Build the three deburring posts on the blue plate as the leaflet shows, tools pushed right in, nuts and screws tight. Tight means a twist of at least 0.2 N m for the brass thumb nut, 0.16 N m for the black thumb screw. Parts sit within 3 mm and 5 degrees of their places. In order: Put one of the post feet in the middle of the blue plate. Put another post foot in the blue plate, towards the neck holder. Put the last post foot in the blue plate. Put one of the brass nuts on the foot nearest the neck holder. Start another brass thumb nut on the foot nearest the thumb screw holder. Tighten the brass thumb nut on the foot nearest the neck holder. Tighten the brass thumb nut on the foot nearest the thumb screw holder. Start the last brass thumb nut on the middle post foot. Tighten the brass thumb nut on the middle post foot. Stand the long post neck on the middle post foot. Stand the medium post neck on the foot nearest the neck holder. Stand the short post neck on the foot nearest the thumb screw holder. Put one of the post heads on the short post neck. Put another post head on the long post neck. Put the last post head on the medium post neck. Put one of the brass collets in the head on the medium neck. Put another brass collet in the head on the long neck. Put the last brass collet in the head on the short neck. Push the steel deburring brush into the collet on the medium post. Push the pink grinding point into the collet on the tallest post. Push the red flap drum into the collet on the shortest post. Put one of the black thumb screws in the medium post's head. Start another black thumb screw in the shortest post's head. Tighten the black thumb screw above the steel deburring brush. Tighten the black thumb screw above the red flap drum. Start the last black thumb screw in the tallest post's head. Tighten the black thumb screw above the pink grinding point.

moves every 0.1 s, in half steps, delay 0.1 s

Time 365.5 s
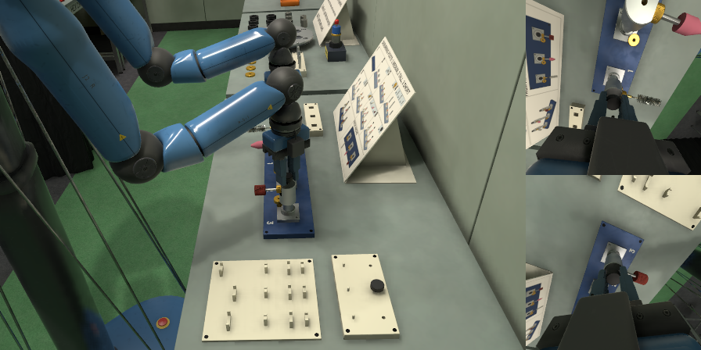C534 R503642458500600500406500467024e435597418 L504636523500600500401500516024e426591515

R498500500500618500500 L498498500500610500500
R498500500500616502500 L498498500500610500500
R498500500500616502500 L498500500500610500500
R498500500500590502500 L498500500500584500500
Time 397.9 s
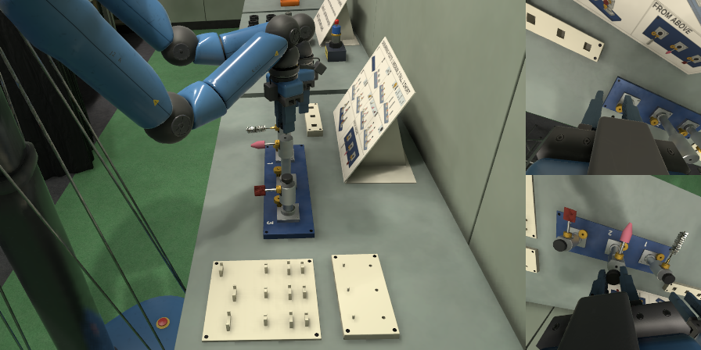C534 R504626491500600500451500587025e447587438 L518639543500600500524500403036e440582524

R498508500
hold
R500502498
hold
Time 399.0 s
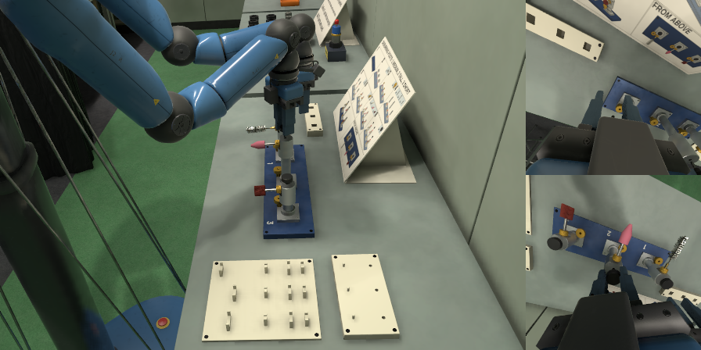C534 R504628491500600500451500587025e447587437 L518639543500600500524500403036e440582524

R498504500
R500506500
R500506498
hold
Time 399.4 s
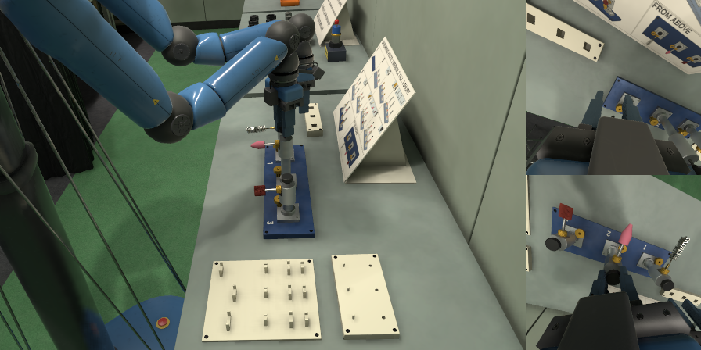C534 R504629491500600500451500587025e447588437 L518639543500600500524500403036e440582524

hold
hold
hold
R500500500
R500502502500508500500
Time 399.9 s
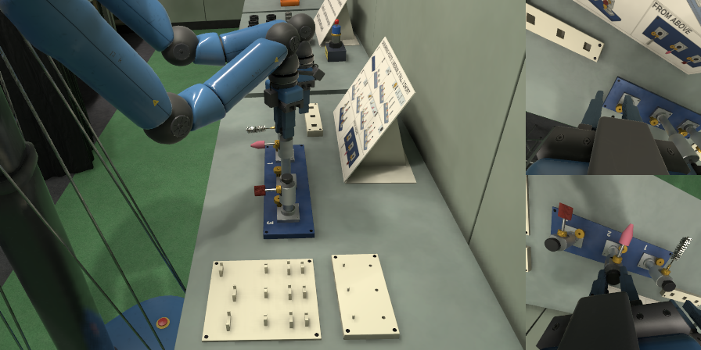C534 R504630490500600500451500587025e447588437 L518639543500600500524500403036e440582524

R500502500500550500500
R500502500500594500500
R500502500500612500500
R500502500500616500500
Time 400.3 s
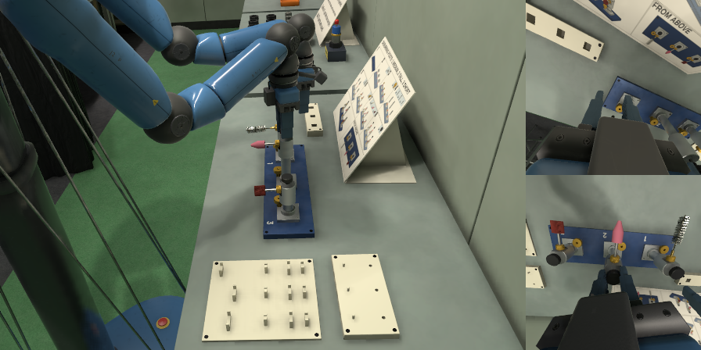C534 R504630491500600500497500600025e447588437 L518639543500600500524500403036e440582524

R500502500500618500500
R500502500500618500500
R500502500500616500500
R500502500500616500500
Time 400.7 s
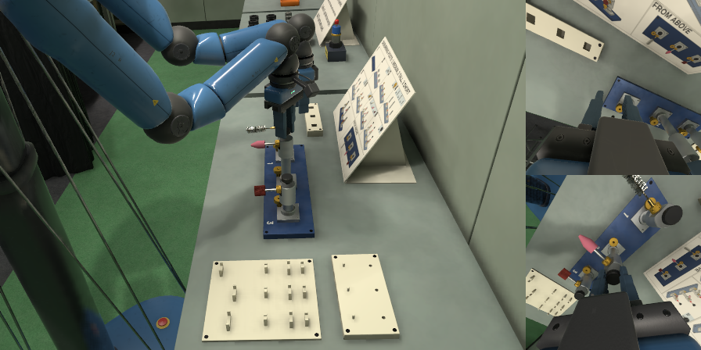C534 R504630491500600500576500565025e447588437 L518639543500600500524500403036e440582524

R500502498500618500500
R500502498500618502500
R500502500500618502500
R498502500500616500500
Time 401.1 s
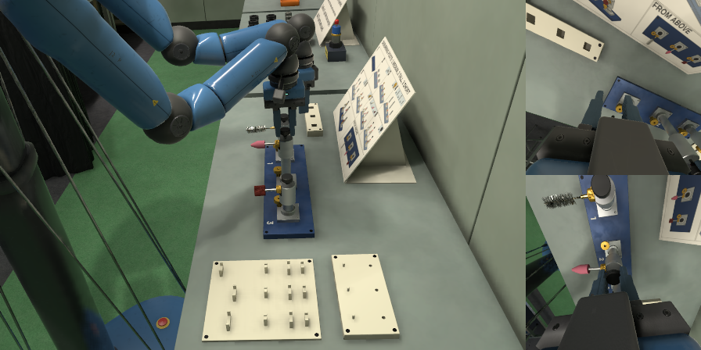C534 R504630491500600500598500482025e447588437 L518639543500600500524500403036e440582524

R498502500500616500500
R500502500500618502500
R500502500500618502500
R498502500500618500500
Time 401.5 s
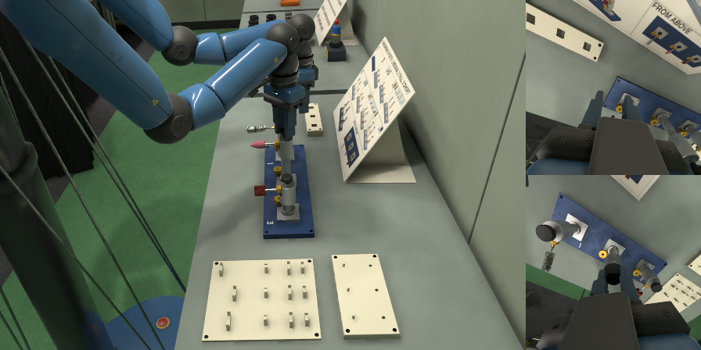C534 R504630491500600500548500412025e447588437 L518639543500600500524500403036e440582524

R498502500500618500500
R498502498500616502500
R500502498502616502500
R500502500500618500500
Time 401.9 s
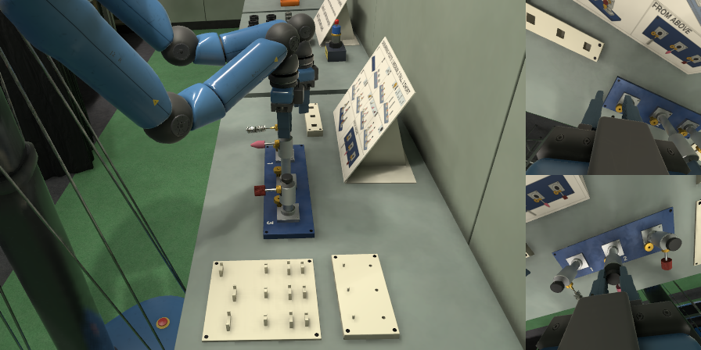C534 R504630491500600500462500408025e447588437 L518639543500600500524500403036e440582524

R498500500500618500500
R498500500500618500500
R500500500500618500500
R500500500500616500500
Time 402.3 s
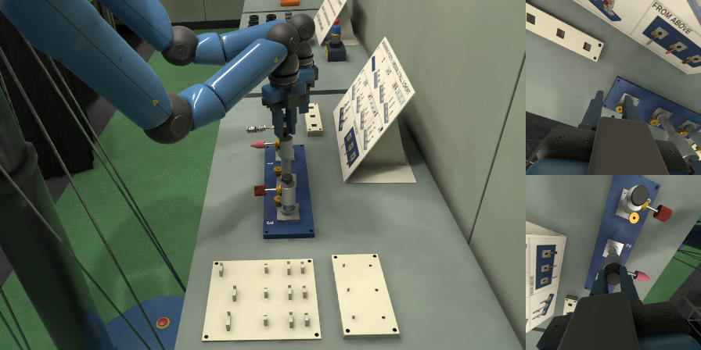C534 R504630491500600500404500473025e447588437 L518639543500600500524500403036e440582524

R500500500500616500500
R500500500500610500500
R500500500500568500500
R500500500500524500500
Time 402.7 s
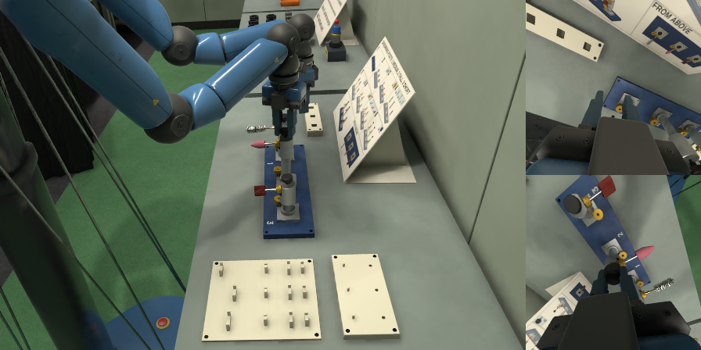C534 R504630491500600500414500551025e447588437 L518639543500600500524500403036e440582524

hold
hold
R498500500500500500510
R498500500500500500507
hold
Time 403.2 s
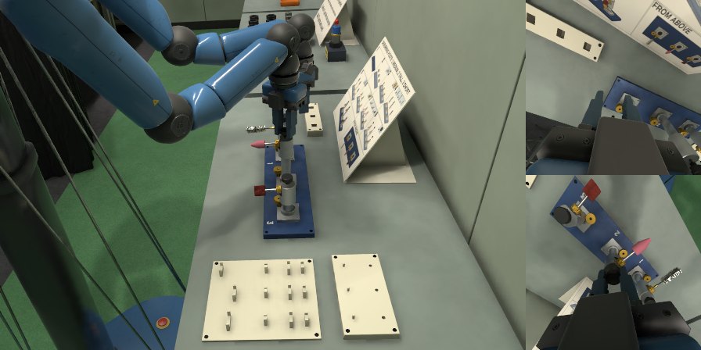C534 R504630491500600500417500555025e447588437 L518639543500600500524500403036e440582524

R500500500
R500500500500492500500
R500500500500450500500
R500498500500406500500
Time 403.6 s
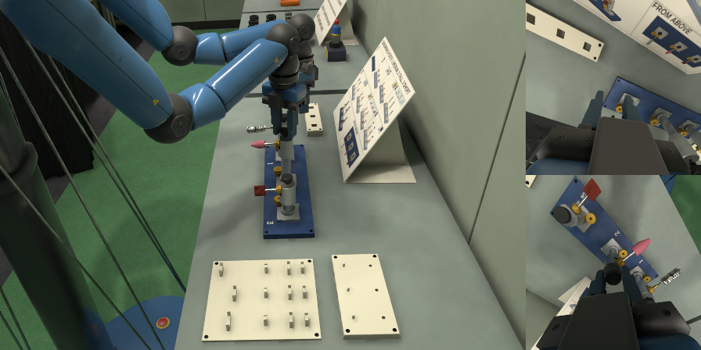C534 R504630491500600500413500549032e447588437 L518639543500600500524500403036e440582524

R500498500500388500500
R500500500500386500500
R500500500500384500500
R500500498500384500500
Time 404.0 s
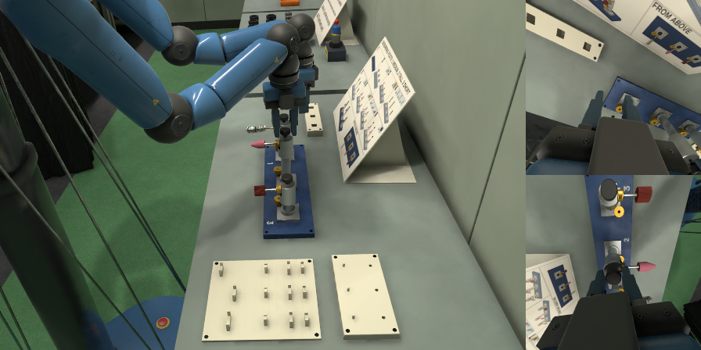C534 R504630491500600500406500467032e447588437 L518639543500600500524500403036e440582524

R500498498500384500500
R500498500500384500500
R498498500500384500500
R498500500500384500500
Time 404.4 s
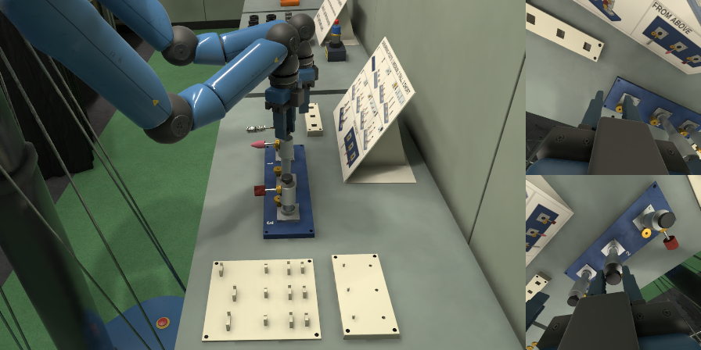C534 R504630491500600500476500403032e447588437 L518639543500600500524500403036e440582524

R500500500500384500500
R500500500500384500500
R500498500500384500500
R500498500500384500500
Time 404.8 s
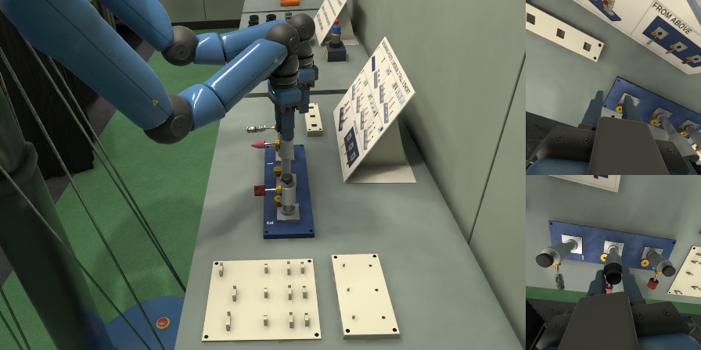C534 R504630491500600500551500414032e447588437 L518639543500600500524500403036e440582524

R500500500500384500500
R500500500500384500500
R500500500500384500500
R498498500500384498500
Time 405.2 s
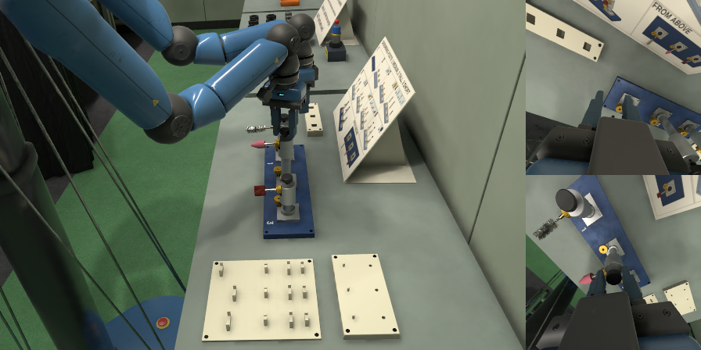C534 R504630491500600500599500485032e447588437 L518639543500600500524500403036e440582524

R498498498500384498500
R500500498500384500500
R500500500500384500500
R500498500500392500500
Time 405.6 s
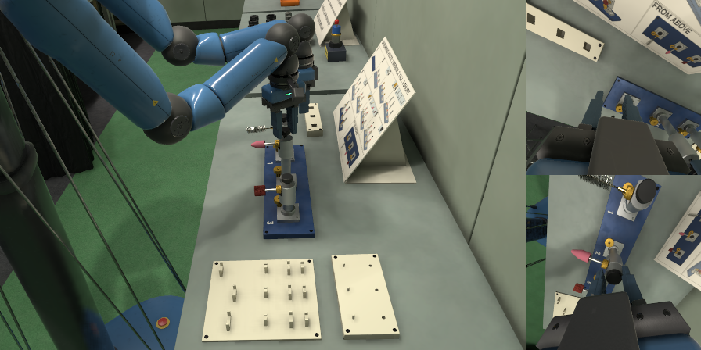C534 R504630490500600500574500567032e447588437 L518639543500600500524500403036e440582524

R500498500500432500500
R500500500
hold
R498500500500500498500
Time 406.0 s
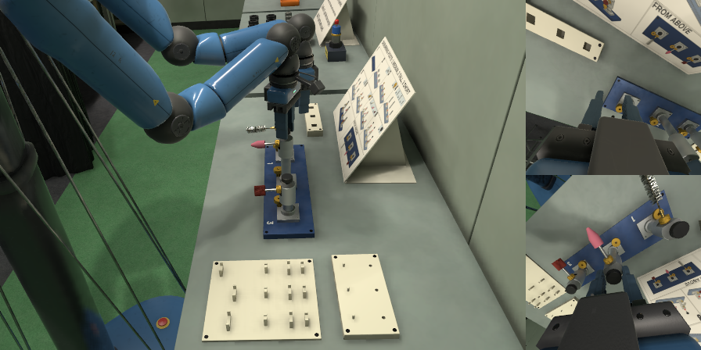C534 R504630491500600500541500591032e447588437 L518639543500600500524500403036e440582524

hold
R500500500500500500500
hold
R500498500500500500468
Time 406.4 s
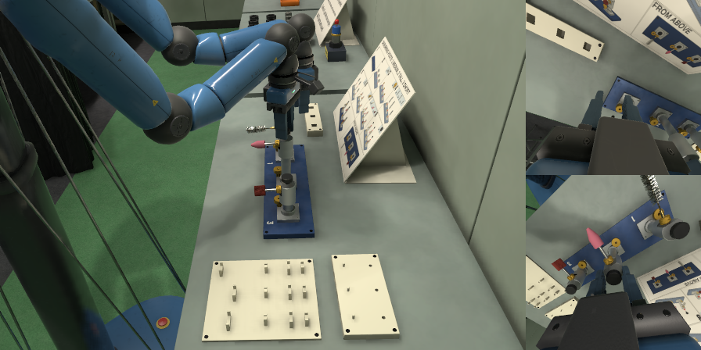C534 R504630491500600500541500591032e447588437 L518639543500600500524500403036e440582524

hold
hold
hold
hold
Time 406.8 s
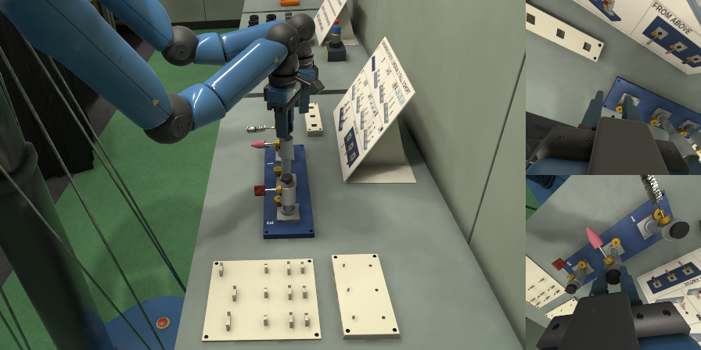C534 R504630491500600500541500591025e447588437 L518639543500600500524500403036e440582524

hold
R500500500500508500500
R500500500500550500500
R500500500500594500500
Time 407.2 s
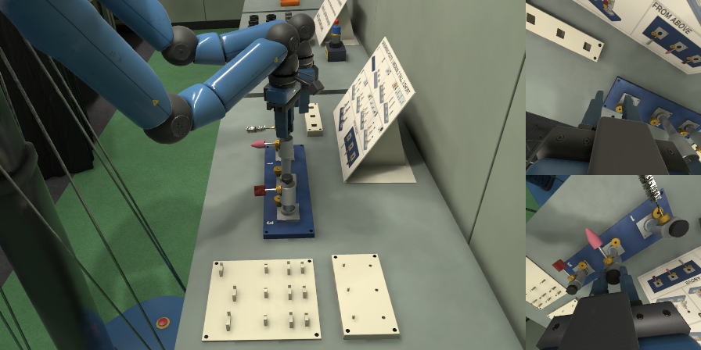C534 R504630491500600500555500584024e447588437 L518639543500600500524500403036e440582524

R500500500500614500500
R500500498500618500500
R500500498500618500500
R500500500500618502500
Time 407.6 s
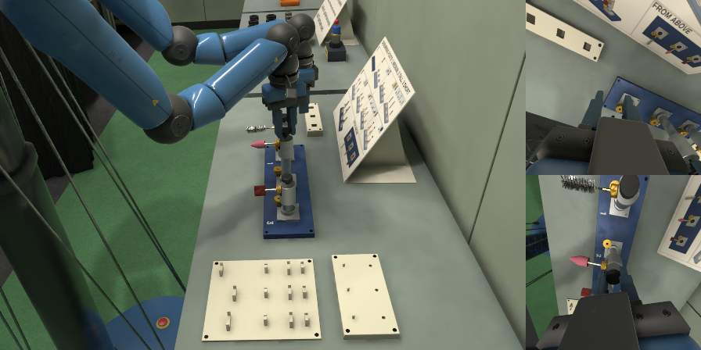C534 R504630491500600500599500511024e447588437 L518639543500600500524500403036e440582524

R498500500500616502500
R498500500500616500500
R498500500500618500500
R500500500500618500500
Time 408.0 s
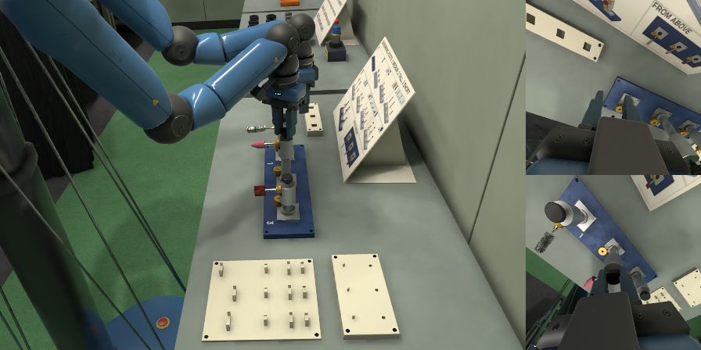C534 R504630491500600500571500429024e447588437 L518639543500600500524500403036e440582524

R500500500500618500500
R498500500502618500500
R498500498502618500500
R500500500502616502500
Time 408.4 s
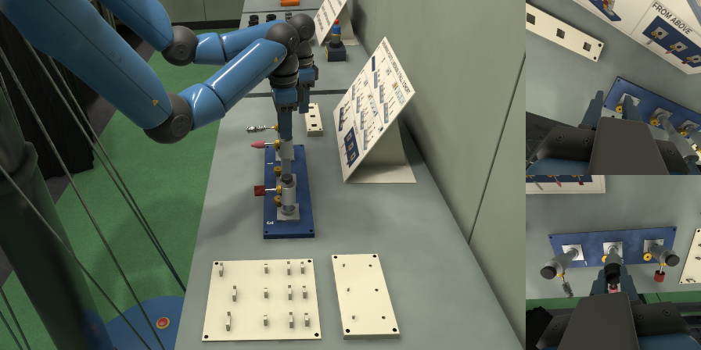C534 R504630491501600500489500401024e446588437 L518639543500600500524500403036e440582524

R500500500500618502500
R500500500500618500500
R498500500500616500500
R498500500500618500500
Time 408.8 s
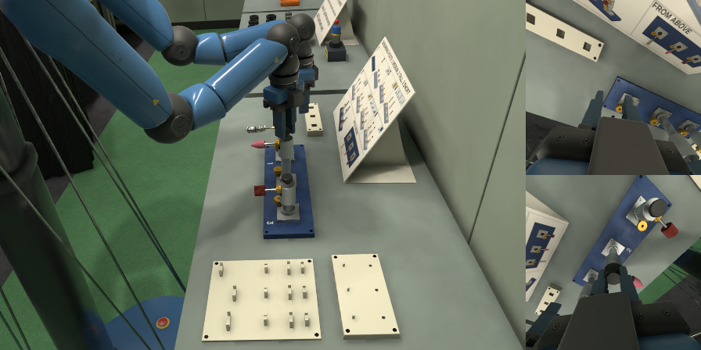C534 R504630491500600500416500446024e447588437 L518639543500600500524500403036e440582524

R500500500500618500500
R500500500500616500500
R500500500500618500500
R500500500500610500500
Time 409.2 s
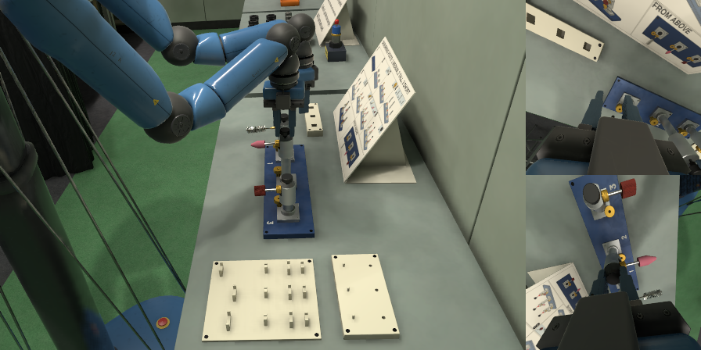C534 R504630491500600500409500542024e447588437 L518639543500600500524500403036e440582524

R500500500500568500500
R500500500500524500500
hold
hold
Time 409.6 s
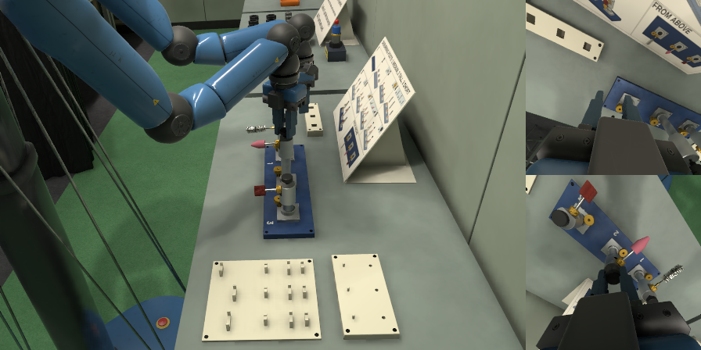C534 R504630491500600500420500559024e447588437 L518639543500600500524500403036e440582524

R498500500500500500510
R498500500500500500507
hold
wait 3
R500498500500492500500
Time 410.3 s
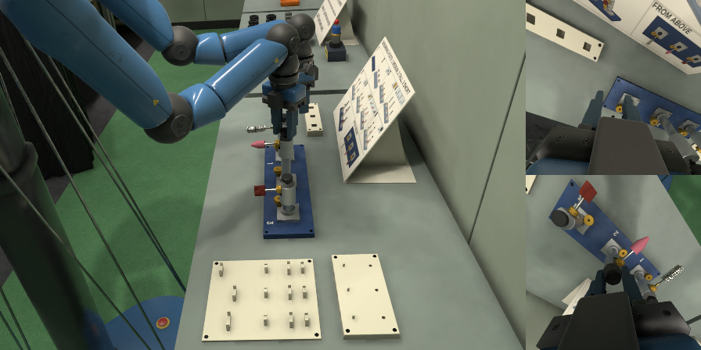C534 R504630491500600500419500559031e447588437 L518639543500600500524500403036e440582524

R500498500500450500500
R500500500500406500500
R500500498500388500500
R500500498502384500500
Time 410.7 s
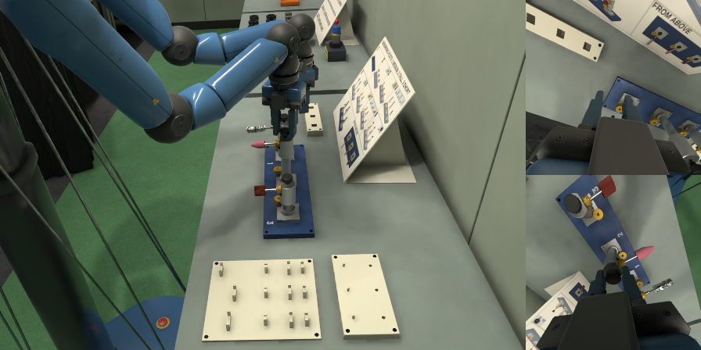C534 R504630491500600500401500515031e447588437 L518639543500600500524500403036e440582524

R500500500502382500500
R500498500500382500500
R500498500500382500500
R500500500500382500500
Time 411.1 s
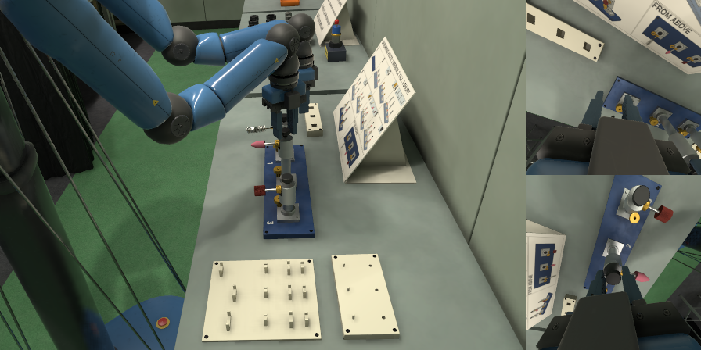C534 R504630491500600500426500432031e447588437 L518639543500600500524500403036e440582524

R500500500500384500500
R498500500500384500500
R498500500500382500500
R500500500500382500500
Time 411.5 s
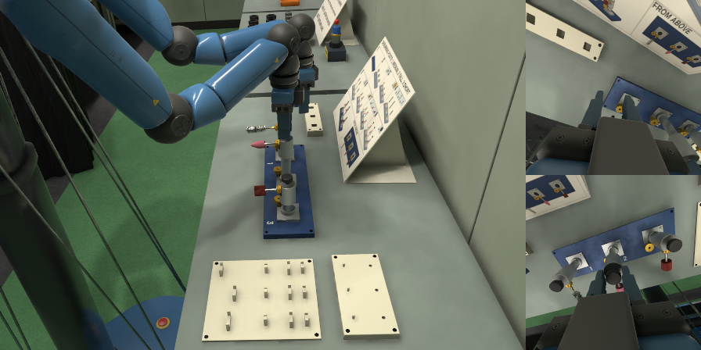C534 R504630491500600500507500400031e447588437 L518639543500600500524500403036e440582524

R500498500500384500500
R500498500500384500500
R500500500500382500500
R500500500500382500500
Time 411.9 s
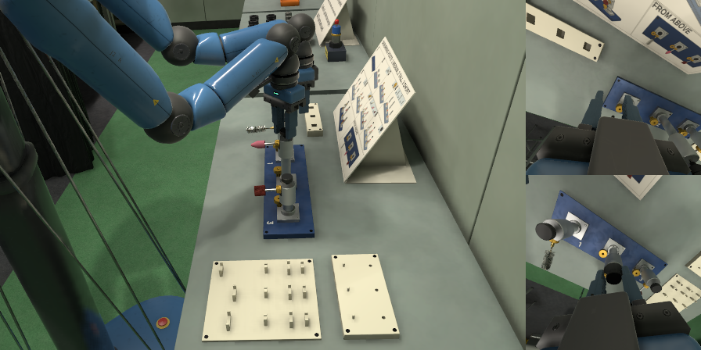C534 R504630491500600500582500443031e447588437 L518639543500600500524500403036e440582524

R500498498500384500500
R500498498500384500500
R498500500500382500500
R498500500500382500500
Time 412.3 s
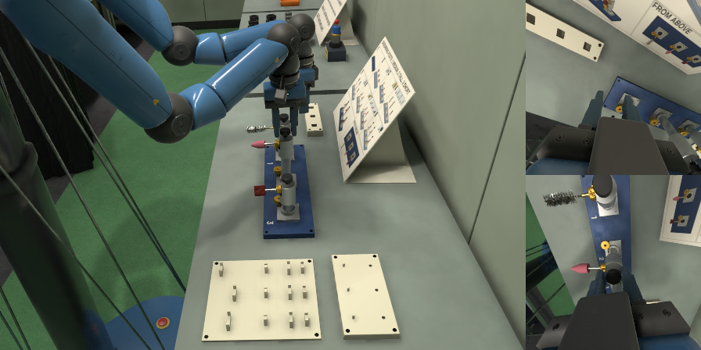C534 R504630491500600500592500539031e447588437 L518639543500600500524500403036e440582524

R500500500502382500500
R500500500502392500500
R500500500500432498500
hold
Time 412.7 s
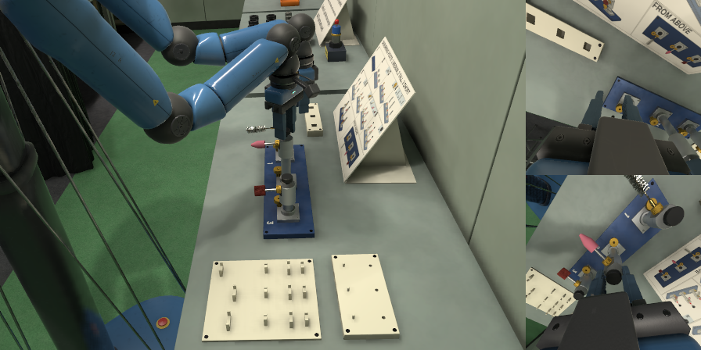C534 R504630491500600500545500589031e447588437 L518639543500600500524500403036e440582524

hold
hold
R500498500500500500469
hold
hold
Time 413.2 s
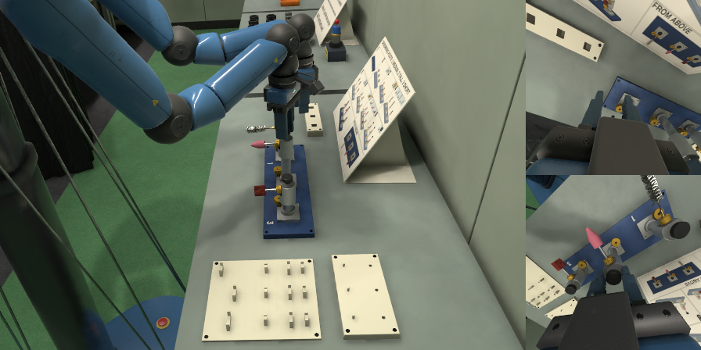C534 R504630491500600500541500591031e447588437 L518639543500600500524500403036e440582524

hold
hold
hold
R498500500500526500500
R498500500500574500500
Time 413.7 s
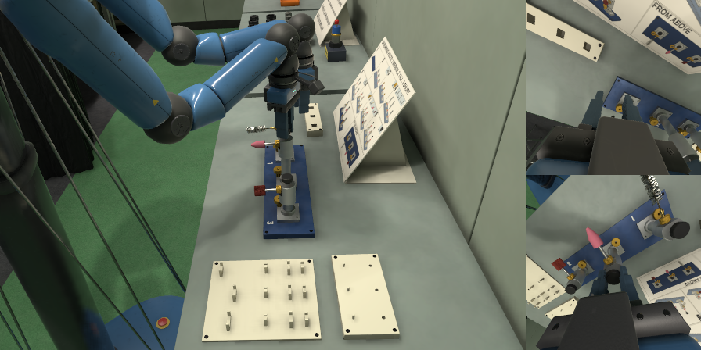C534 R504630491500600500543500590025e447588437 L518639543500600500524500403036e440582524

R500500498500608500500
R500500498500616502500
R500500500500616502500
R498500500500618500500
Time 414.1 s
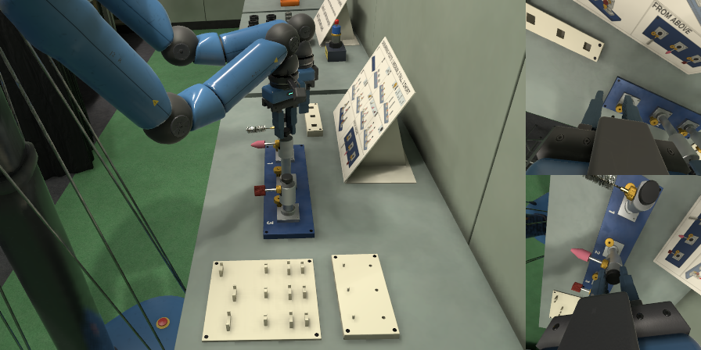C534 R504630491500600500594500533025e447588437 L518639543500600500524500403036e440582524

R498500500500618500500
R500500500500618500500
R500500500500618500500
R500500500502616500500
